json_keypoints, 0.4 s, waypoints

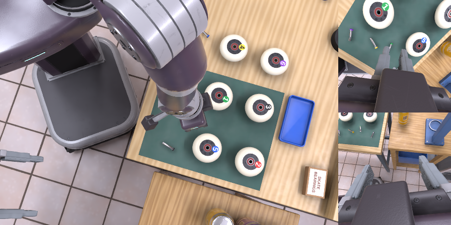R 370 -33 240, 34 66 -67, 92 -37 10, 94. L 336 341 122, 11 22 -97, 99 -11 9, 22. Camera 418 233 968, -13 5 -99, 34 94 1
{"right": {"points": [328.7, -112.6, 320.3, 316.9, -11.7, 234.6, 422.2, -54.0, 246.3]}, "left": {"points": [322.5, 314.1, 238.1, 356.6, 338.4, 123.8, 315.3, 343.0, 120.0]}}

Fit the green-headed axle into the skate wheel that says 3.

{"right": {"points": [328.8, -112.2, 320.1, 317.1, -11.3, 234.5, 422.3, -53.6, 246.2]}, "left": {"points": [346.8, 369.4, 184.6, 362.8, 336.4, 68.5, 322.2, 345.4, 67.8]}}
